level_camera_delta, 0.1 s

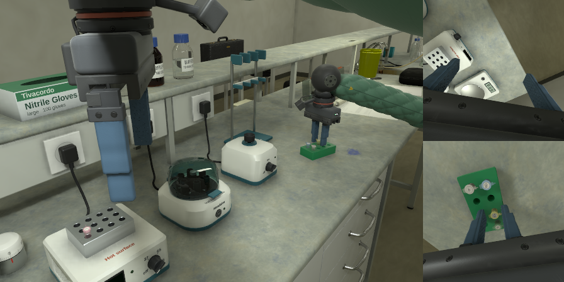R 350 423 993, 0 100 0, -50 0 87, 27. L -82 138 293, 0 100 0, 6 0 -100, 110. Camera 465, -1 39 92, 100 3 0

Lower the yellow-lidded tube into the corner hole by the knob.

R500500500500500500485 L500500500500500500500
